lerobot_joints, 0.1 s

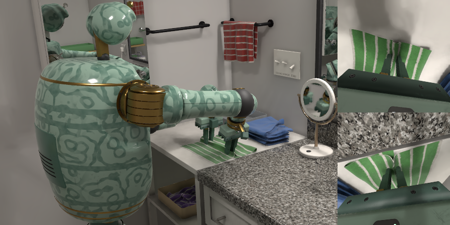R joints 88 10 -104 62 119 -67 -19, 567 -1 877, 3 32 -95, -100 9 0, 15. L joints 52 -16 1 62 31 -137 -40, 581 148 875, 1 13 -99, 100 -10 0, 14. Torso joints 335. Base. Camera -491 -1184 1508, 53 80 -28, 82 -57 -7
{"right_j1.pos": 88.2, "right_j2.pos": 10.2, "right_j3.pos": -103.6, "right_j4.pos": 61.8, "right_j5.pos": 119.2, "right_j6.pos": -66.7, "right_j7.pos": -18.8, "right_grip.pos": 14, "left_j1.pos": 52.1, "left_j2.pos": -15.5, "left_j3.pos": 1.4, "left_j4.pos": 61.6, "left_j5.pos": 31.0, "left_j6.pos": -136.5, "left_j7.pos": -40.0, "left_grip.pos": 13, "t1.pos": 335.4, "forward.pos": 0.0, "left.pos": 0.0, "turn_left.pos": 0.0}

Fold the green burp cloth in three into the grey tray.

{"right_j1.pos": 87.9, "right_j2.pos": 9.9, "right_j3.pos": -103.6, "right_j4.pos": 61.3, "right_j5.pos": 119.4, "right_j6.pos": -66.9, "right_j7.pos": -19.1, "right_grip.pos": 13, "left_j1.pos": 52.2, "left_j2.pos": -15.4, "left_j3.pos": 1.4, "left_j4.pos": 61.0, "left_j5.pos": 31.0, "left_j6.pos": -136.3, "left_j7.pos": -40.0, "left_grip.pos": 13, "t1.pos": 335.1, "forward.pos": -0.2, "left.pos": -0.1, "turn_left.pos": 0.0}
